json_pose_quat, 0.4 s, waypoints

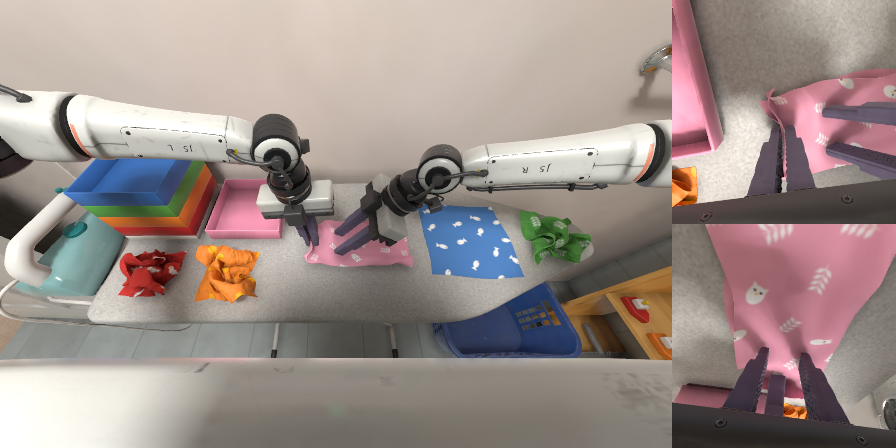R 407 -12 898, 0 57 -82, -100 0 0, 40. L 411 56 898, 2 -10 -99, 0 -99 10, 6. Base. Head 0 55. Camera 141 0 1343, 58 0 -82, 0 -100 0
{"right": {"position": [0.407, -0.012, 0.898], "rotation": [0.209, -0.675, 0.676, 0.210], "gripper": 0.040}, "left": {"position": [0.411, 0.056, 0.898], "rotation": [0.051, 0.999, 0.000, 0.008], "gripper": 0.006}, "base": [0.000, 0.000, 0.000], "head": [0.001, 0.959]}

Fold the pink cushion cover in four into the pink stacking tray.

{"right": {"position": [0.406, -0.011, 0.895], "rotation": [0.207, -0.675, 0.676, 0.212]}, "left": {"position": [0.408, 0.052, 0.908], "rotation": [0.043, 0.999, 0.000, -0.001], "gripper": 0.004}, "head": [-0.001, 0.958]}
